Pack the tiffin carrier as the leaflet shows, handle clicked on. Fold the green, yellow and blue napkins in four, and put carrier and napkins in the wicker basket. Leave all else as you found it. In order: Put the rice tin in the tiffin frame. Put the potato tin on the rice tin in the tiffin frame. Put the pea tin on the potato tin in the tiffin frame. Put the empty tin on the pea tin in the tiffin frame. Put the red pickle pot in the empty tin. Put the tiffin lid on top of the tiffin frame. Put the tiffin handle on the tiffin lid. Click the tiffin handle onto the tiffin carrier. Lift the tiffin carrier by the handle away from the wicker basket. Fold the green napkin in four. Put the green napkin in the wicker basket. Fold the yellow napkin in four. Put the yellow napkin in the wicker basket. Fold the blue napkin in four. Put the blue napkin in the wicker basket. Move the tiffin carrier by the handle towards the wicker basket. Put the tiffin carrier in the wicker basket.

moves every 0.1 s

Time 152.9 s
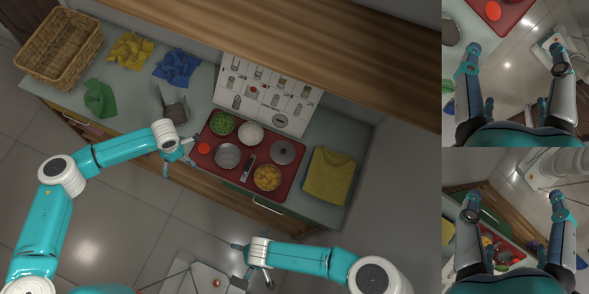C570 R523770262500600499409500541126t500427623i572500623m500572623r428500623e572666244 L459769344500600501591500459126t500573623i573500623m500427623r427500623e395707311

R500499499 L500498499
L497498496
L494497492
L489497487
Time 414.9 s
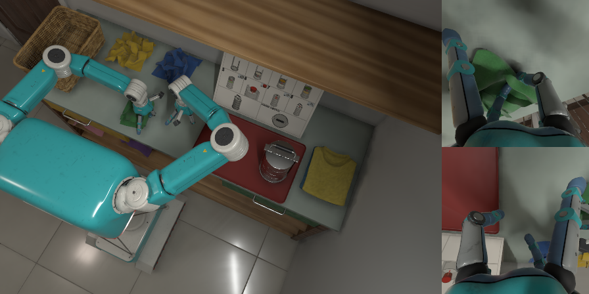C570 R466799398500600500457500590052t500467623i592500612m500533623r404500609e505726340 L419828414500600500595500470015t500510623i594500611m500482622r406500611e352755433

Lt500495500m500498501
Lt500495500
Lt500494500
Lt500494500
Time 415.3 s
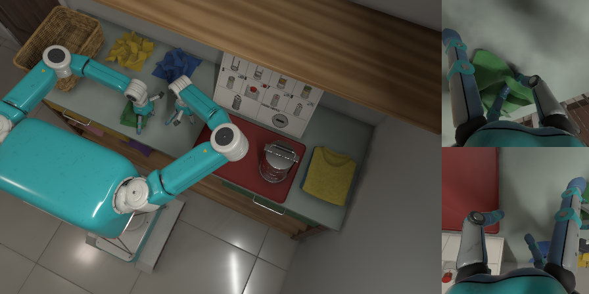C570 R466799398500600500457500590052t500467623i592500612m500533623r404500609e505726340 L419827414500600500595500470012t500506624i594500611m500480623r406500611e352755433

Lt500493499
Lt500493496i502500498m500507498r498500498
Lt500483488i499500500m500523489r501500500
Lt500475479i497500502m500534477r503500502
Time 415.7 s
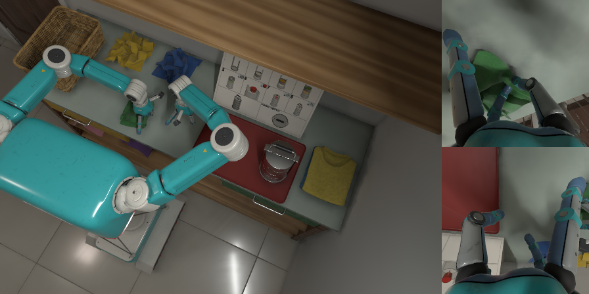C570 R466799398500600500457500590052t500467623i592500612m500533623r404500609e505726340 L419828414500600500595500470000t500499622i592500612m500486621r408500612e352755433

Lt500477479i495500504m500532475r505500504
Lt500477480i496500503m500531476r504500503
Li497500502m500531477r503500502
Li498500501r502500501
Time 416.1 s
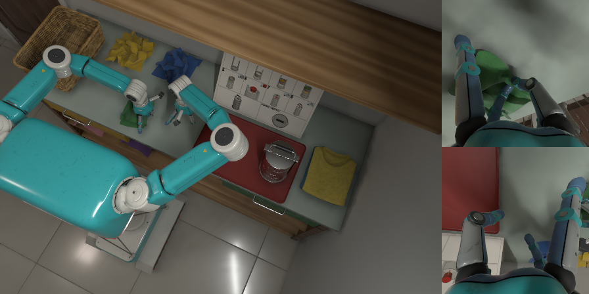C570 R466799398500600500457500590052t500467623i592500612m500533623r404500609e505726340 L419828414500600500595500470000t500499621i585500618m500486620r415500618e352755433

hold
Li501500499r499500499
hold
L499498500i503500498r497500498
L498496500
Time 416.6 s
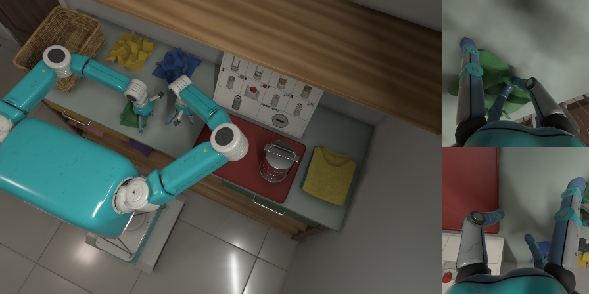C570 R466799398500600500457500590052t500467623i592500612m500533623r404500609e505726340 L419828414500600500595500470000t500499621i581500620m500486620r419500620e352755433

L498493500
L498490500
L497488500
L496487500
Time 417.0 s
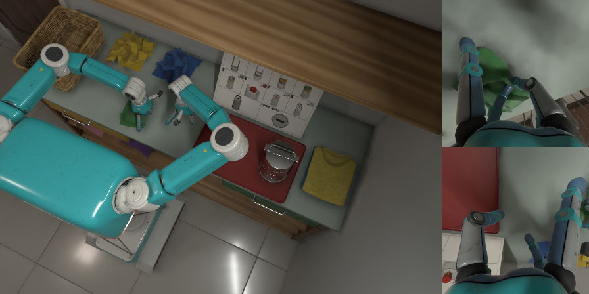C570 R466799398500600500457500590052t500467623i592500612m500533623r404500609e505726340 L418824414500600500595500470000t500499621i582500620m500486620r418500620e351753434

L495486501
L494487501
L494487501
L493487501
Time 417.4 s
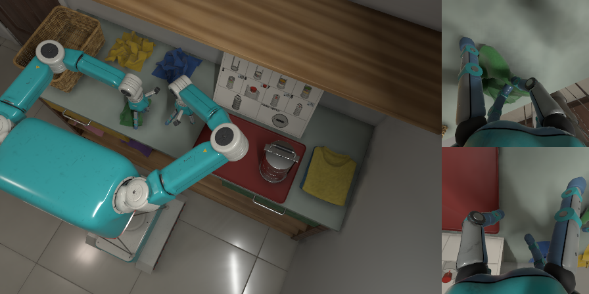C570 R466799398500600500457500590052t500467623i592500612m500533623r404500609e505726340 L416819415500600500595500470000t500499621i582500620m500486620r418500620e348750435

L493487501
L493488501
L494489501
L495490502
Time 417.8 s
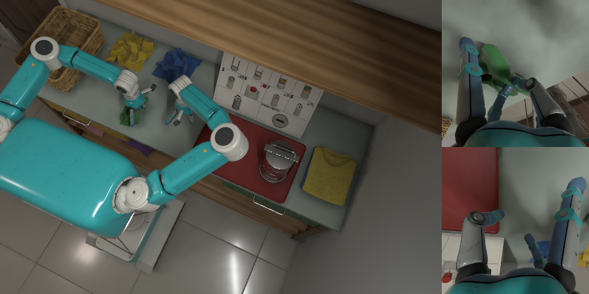C570 R466799398500600500457500590052t500467623i592500612m500533623r404500609e505726340 L413814416500600500595500470000t500499621i582500619m500486620r418500619e345747437

L496491501
L496493500
L497494500
L498495500
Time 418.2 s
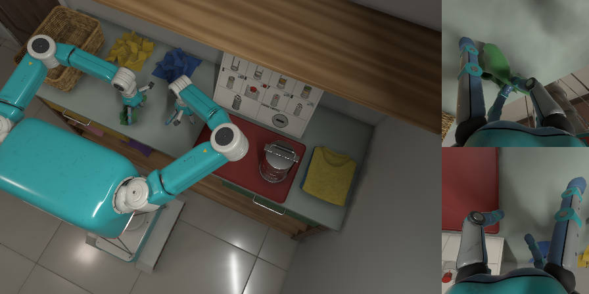C570 R466799398500600500457500590052t500467623i592500612m500533623r404500609e505726340 L411812416500600500595500470000t500499621i582500619m500486620r418500619e343745437

hold
hold
hold
L497495500
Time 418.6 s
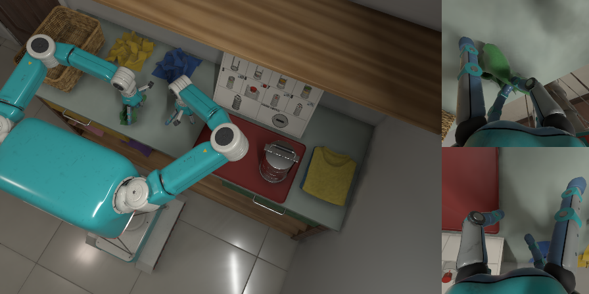C570 R466799398500600500457500590052t500467623i592500612m500533623r404500609e505726340 L411811416500600500595500470000t500499621i582500619m500486620r418500619e343745437

L494490501
L492485503
L490481504
L487476505
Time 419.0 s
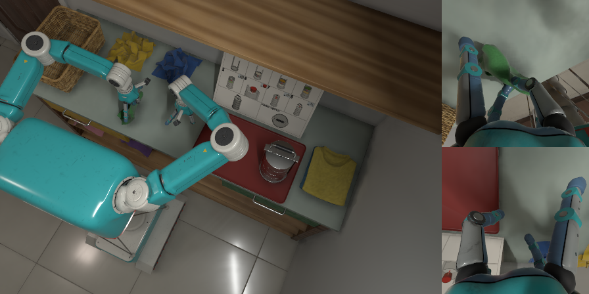C570 R466799398500600500457500590052t500467623i592500612m500533623r404500609e505726340 L408806418500600500595500470000t500499621i582500619m500486620r418500619e340742438

L484472506
L482472507
L482473508
L482475509500505500500
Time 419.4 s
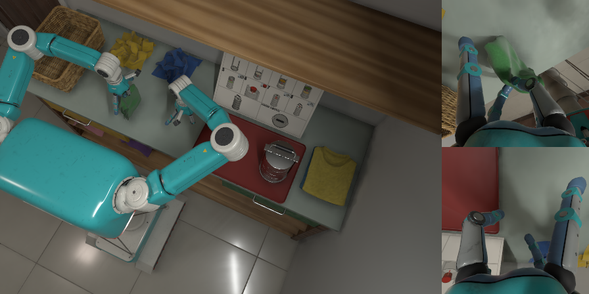C570 R466799398500600500457500590052t500467623i592500612m500533623r404500609e505726340 L401795421500600500595500469000t500499621i583500619m500486620r417500619e331736440

L482477511500509500500
L482479512500512500500
L481481513500513501500
L481482514500513501500
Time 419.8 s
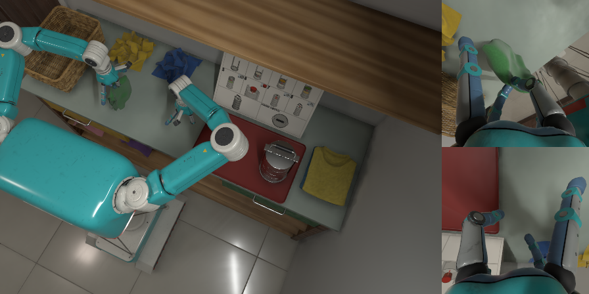C570 R466799398500600500457500590052t500467623i592500612m500533623r404500609e505726340 L393786427500600500589500454000t500499621i583500619m500486620r417500619e322732441

L481483514500513500500
L481483514500514500500
L480483514500514500500e479493498
L481482514500513500500
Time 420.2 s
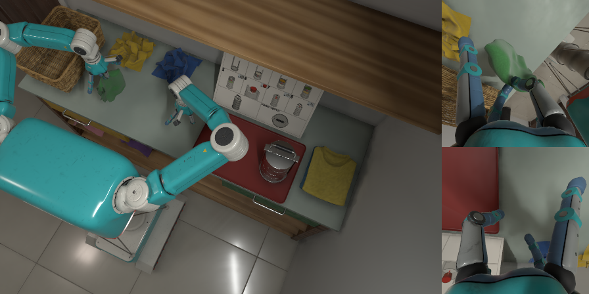C570 R466799398500600500457500590052t500467623i592500612m500533623r404500609e505726340 L385779433500600500578500437000t500499621i583500619m500486620r417500619e313730440

L481482514500513500500
L481483515500513500500
L480484515500513501500
L480485515500514500500
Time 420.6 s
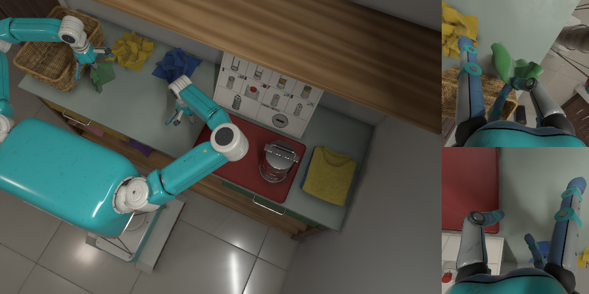C570 R466799398500600500457500590052t500467623i592500612m500533623r404500609e505726340 L376772440500600500564500423000t500499621i583500619m500486620r417500619e305728439

L480488516501514500500
L480490518502513500500
L480492519503513500500
L481493519503513500500
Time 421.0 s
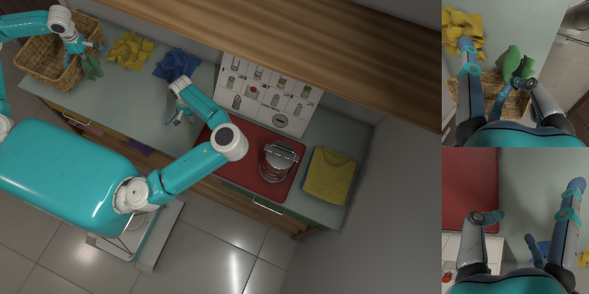C570 R466799398500600500457500590052t500467623i592500612m500533623r404500609e505726340 L368768448500600503547502412000t500499621i583500619m500486620r417500619e297728438

L480494519503513500500
L480494519503513500500
L480494519502513500500
L480494519503513500500
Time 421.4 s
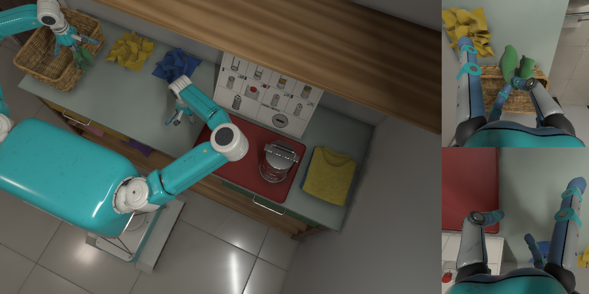C570 R466799398500600500457500590052t500467623i592500612m500533623r404500609e505726340 L360766457502600506529506404000t500499621i583500619m500486620r417500619e290729437

L480494519503513500500
L480494519503513500500
L480494519503513500500e487498494
L482495517502512500500
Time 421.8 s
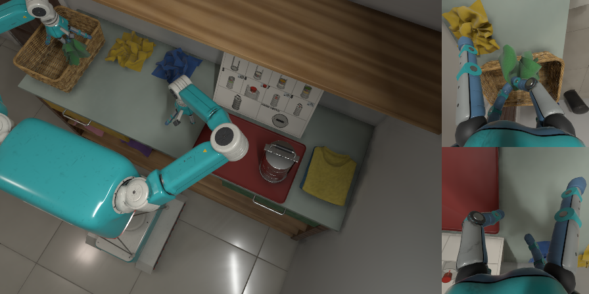C570 R466799398500600500457500590052t500467623i592500612m500533623r404500609e505726340 L351764466503599510509510401000t500499621i583500619m500486620r417500619e284729434

L485495515502511499500
L487496512502509499500
L489496510502507500500
L492497507501505500500
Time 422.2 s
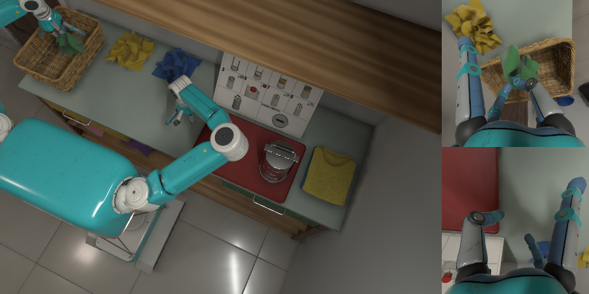C570 R466799398500600500457500590052t500467623i592500612m500533623r404500609e505726340 L346763472506599512495513401000t500499621i583500619m500486620r417500619e281730433

L494497505501503500500
hold
hold
hold
